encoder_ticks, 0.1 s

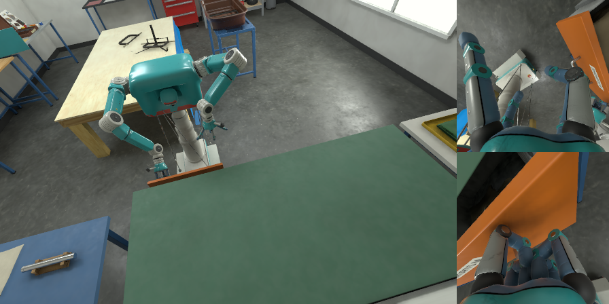R joints 90 24 -130 91 -161 53 133, 563 -143 126, 75 2 -66, -66 -11 -75, 0, tips 0 -9 74, 10 0 60, 0 3 66, -10 0 60. L joints 111 59 -115 113 -75 58 73, 428 219 301, 0 0 -100, 99 14 0, 53, tips 0 34 123, 93 0 112, 0 -33 123, -92 0 112. Torso joints 381. Base. Camera 1359 239 1190, -65 4 -76, 20 97 -12
3072,2325,566,3082,212,2652,3565,0,0,-9,74,10,0,60,0,3,66,-10,0,60,3306,2715,741,3330,1198,2703,2876,53,0,34,123,93,0,112,0,-33,123,-92,0,112,381,0,0,2048

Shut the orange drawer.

3072,2325,566,3077,216,2644,3562,0,0,3,114,13,0,23,0,5,17,-15,0,20,3304,2713,741,3326,1199,2703,2873,53,0,34,123,96,0,108,0,-33,122,-96,0,108,381,3,0,2048
